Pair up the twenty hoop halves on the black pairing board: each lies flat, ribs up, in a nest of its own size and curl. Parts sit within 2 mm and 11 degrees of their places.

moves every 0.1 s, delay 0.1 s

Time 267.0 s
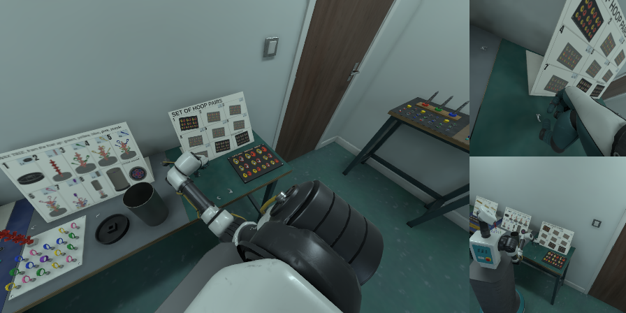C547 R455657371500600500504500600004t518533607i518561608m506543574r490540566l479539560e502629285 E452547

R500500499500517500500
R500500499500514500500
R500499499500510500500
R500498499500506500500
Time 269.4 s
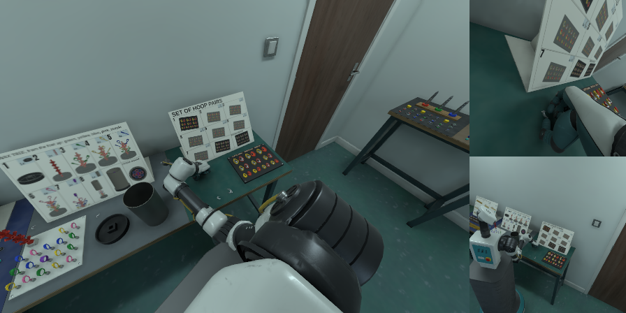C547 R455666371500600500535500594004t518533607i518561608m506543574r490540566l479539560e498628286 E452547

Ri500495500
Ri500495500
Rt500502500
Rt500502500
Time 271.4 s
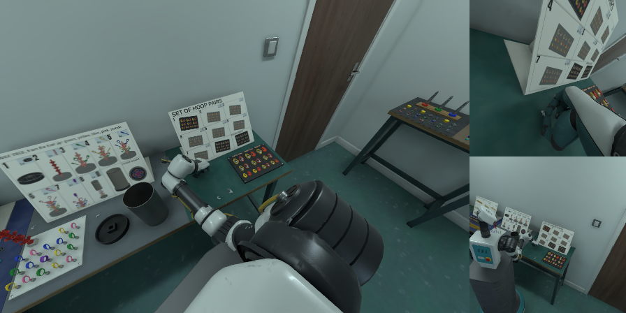C547 R455662371500600500535500594000t518539607i520552608m507545566r490541559l479541553e497628286 E452547

hold
R501497499500497500500
R502495499500494500500
R504494499500490500500
R506493500500487500500
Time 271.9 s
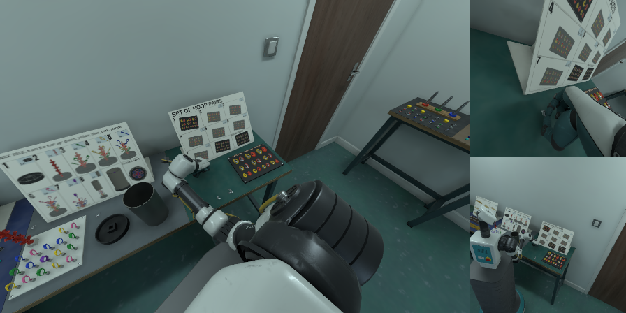C547 R456661371500600500530500595000t518539607i520552608m507544565r490541558l478541553e498628286 E452547

R508493500500484500500
R509493500500482500500
R511494500500480500500
R512494501500480500500
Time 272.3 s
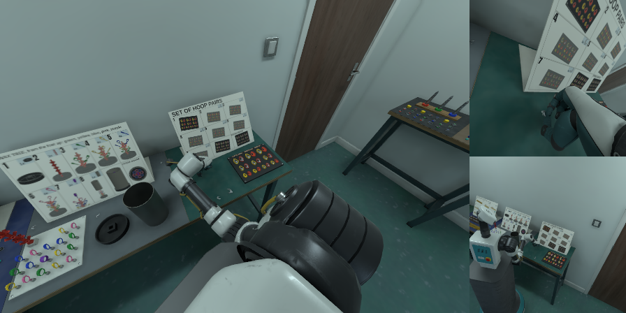C547 R458659371500600500511500599000t518539607i520552608m507544565r490541558l478541553e505630286 E452547

R512495501500481500500
R512496501500481500500
R512496501500480500500
R512496501500480501500
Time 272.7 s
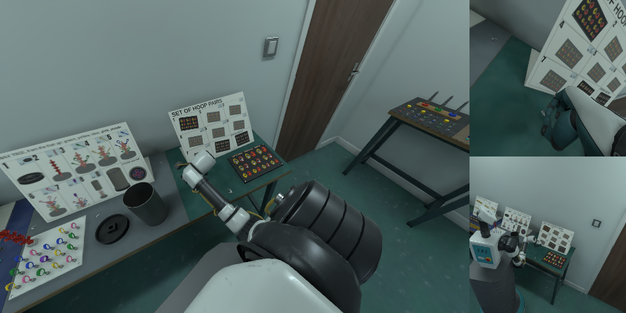C547 R463658372501600500483500599000t518539607i520552608m507544565r490541558l478541553e516632288 E452547

R513496501500480501500
R514497501500481500500
R514496501500480500500
R513497501500480500500
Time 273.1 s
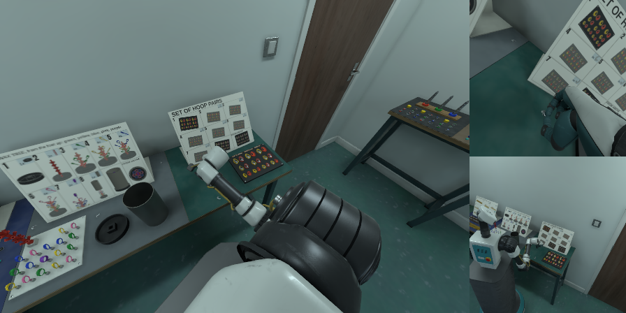C547 R469657373500600500454500589000t518539607i520552608m507544565r490541558l478541553e530631293 E452547

R513497501500481500500
R514497502500481500500
R515497502499480500500
R515497501499480500500
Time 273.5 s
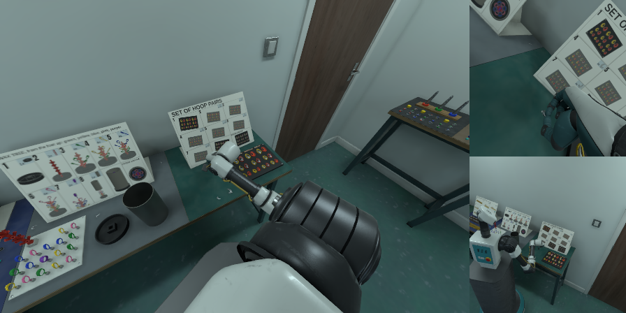C547 R474657373501600501434500575000t518539607i520552608m507544565r490541558l478541553e546625300 E452547

R515497501500481501500
R515497502500481501500
R515497502500481500500
R516497502499480500500
